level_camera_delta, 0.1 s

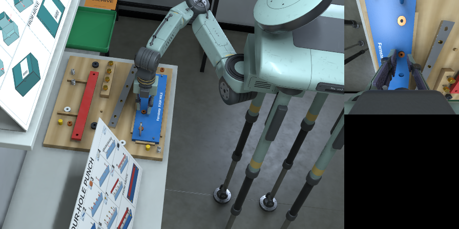R 35 1418 1193, 0 100 0, -100 0 8, 26. Base. Camera 2311, 8 77 63, 100 -10 0

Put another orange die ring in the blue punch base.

R505459518500500500505 B500500500
